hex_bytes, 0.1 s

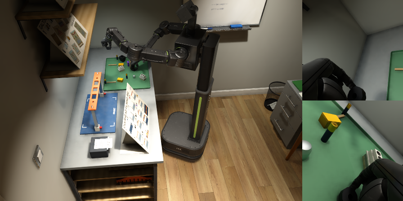R -177 1368 1841, 0 100 0, -99 0 -11, 14, tips 13 20 104, 13 56 105, 5 37 58, -8 34 52, -18 34 47. L -364 1068 1736, 1 100 0, 77 0 -64, 14, tips 13 -21 104, 13 -58 105, 6 -38 53, -8 -36 47, -18 -35 43. Base. Camera 1386, -1 69 72, 100 2 0

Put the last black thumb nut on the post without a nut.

81C7AC77D800800800FFF8008008008008008008018007EB800800800800800800800800800800800800FFF800800800800800800800800800800800800800800800800800800
